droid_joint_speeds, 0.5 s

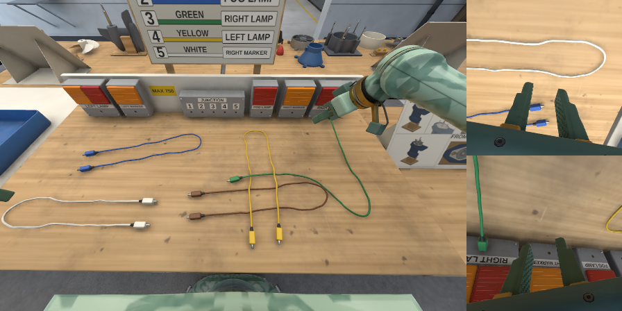R joints 82 60 -63 108 99 -86 41, 584 -272 96, 43 24 -87, -49 87 -1, 30. L joints 133 112 -101 130 137 -127 54, 323 470 126, 15 -3 -99, 20 98 0, 29. Torso joints 223. Base. Head 0 53. Camera 191 0 428, 60 0 -80, 0 -100 0

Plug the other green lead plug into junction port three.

[-0.03, -0.11, 0.00, 0.26, 0.19, -0.03, -0.35, 0.73, 0.00, 0.00, 0.00, 0.00, 0.00, 0.00, 0.00, 0.74, 0.000, 0.000, 0.000, 0.000, 0.00, 0.00]
